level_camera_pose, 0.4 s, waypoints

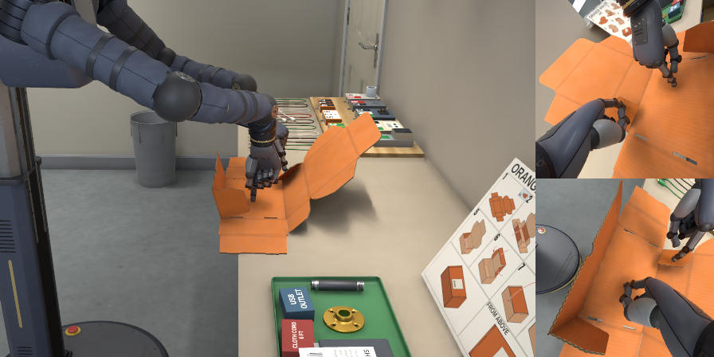R -20 620 1330, -13 85 -50, 21 52 83, 0, tips 32 78 94, 28 109 123, 5 40 64, -10 38 59, -22 38 54. L 23 612 1536, 4 100 -4, -77 5 64, 0, tips 32 -78 95, 29 -109 122, 6 -40 63, -10 -37 59, -22 -37 55. Base. Camera 1505, 1 40 92, 100 -3 0
R495655582487585450521552583000t500500500i500500500m500500500r500500500l500500500 L506653634504600496423505564000t500500500i500500500m500500500r500500500l500500500 B500500500

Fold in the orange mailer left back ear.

R495657582486584447521554581000i501514489r500500499 L509658631508599494421510560000i501498499
